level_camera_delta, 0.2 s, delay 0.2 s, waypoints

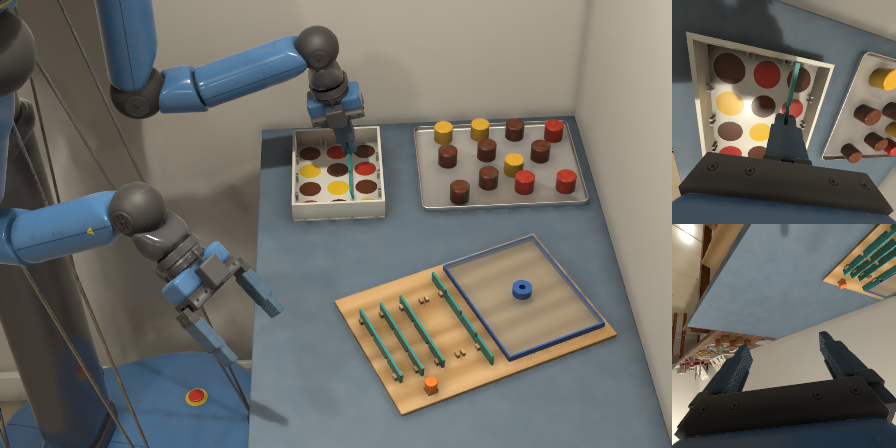R -164 1132 1023, 64 64 -42, 55 0 83, 94. L -29 1290 1623, 21 98 3, 98 -21 1, 3. Base. Camera 1358, -3 68 74, 100 4 0

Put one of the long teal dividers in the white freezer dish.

R501500500500499500500 L501506500500500500497 B500499500
